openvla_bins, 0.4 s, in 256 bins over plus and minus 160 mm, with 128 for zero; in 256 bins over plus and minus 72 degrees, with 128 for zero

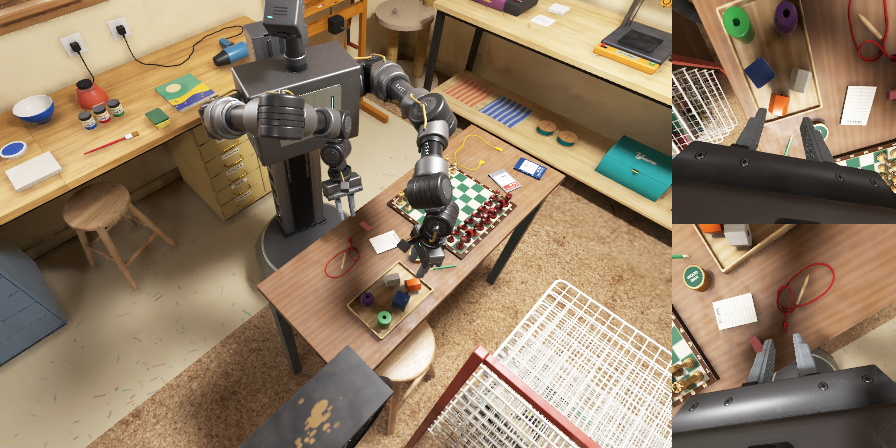R 33 -31 1234, 16 84 52, -92 31 -23, 27. L 223 115 1104, -12 63 77, -21 -77 60, 48. Base. Camera 1064, -1 -61 -79

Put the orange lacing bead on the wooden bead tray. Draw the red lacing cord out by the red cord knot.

122 96 103 128 128 128 62 122 97 102 128 128 128 111 128 128 128
